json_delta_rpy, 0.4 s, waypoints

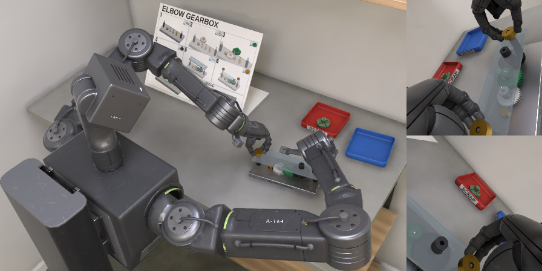R 515 -255 921, 1 1 -100, 97 25 1, 18, tips 10 24 104, 20 55 105, 5 56 105, -9 36 47, -18 35 43. L 472 -89 921, 1 0 -100, -90 44 -1, 18, tips 14 -24 104, 20 -55 105, 4 -54 105, -9 -35 47, -18 -36 43. Base. Camera -303 -671 1909, 51 52 -69, 66 -75 -8

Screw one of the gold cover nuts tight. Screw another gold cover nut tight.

{"right": {"position": {"x": 0.6, "y": -0.2, "z": 1.0}, "rotation": {"roll": -0.4, "pitch": 0.4, "yaw": -3.4}, "grip": 0.04, "thumb": {"thumb_x": 5.3, "thumb_y": 20.5, "thumb_z": -7.0}, "index": {"index_x": -1.2, "index_y": -6.2, "index_z": -1.9}, "middle": {"middle_x": -0.3, "middle_y": -10.3, "middle_z": -4.1}, "ring": {"ring_x": 0.3, "ring_y": -0.2, "ring_z": 0.1}, "little": {"little_x": 0.6, "little_y": -0.8, "little_z": 0.6}}, "left": {"position": {"x": 0.3, "y": -0.2, "z": 1.1}, "rotation": {"roll": 0.0, "pitch": 0.1, "yaw": -2.2}, "grip": 0.04, "thumb": {"thumb_x": -2.0, "thumb_y": -20.0, "thumb_z": -7.0}, "index": {"index_x": -1.4, "index_y": 10.4, "index_z": -3.2}, "middle": {"middle_x": 0.6, "middle_y": 8.7, "middle_z": -3.5}, "ring": {"ring_x": -0.2, "ring_y": -0.2, "ring_z": -0.1}, "little": {"little_x": 0.5, "little_y": 0.4, "little_z": 0.4}}}
